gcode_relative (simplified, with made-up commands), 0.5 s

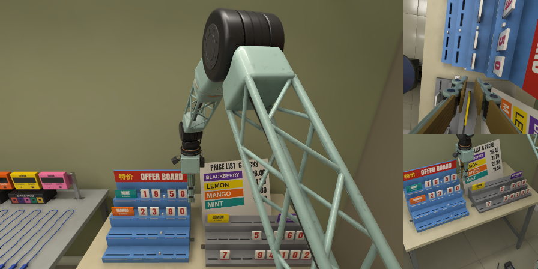R 812 259 267, 1 0 -100, 100 1 1, 18. Base. Camera 73 210 858, 94 0 -34, 0 -100 0

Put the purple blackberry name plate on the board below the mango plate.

G91 G1 X2.1 Y-121.5 Z-10.2
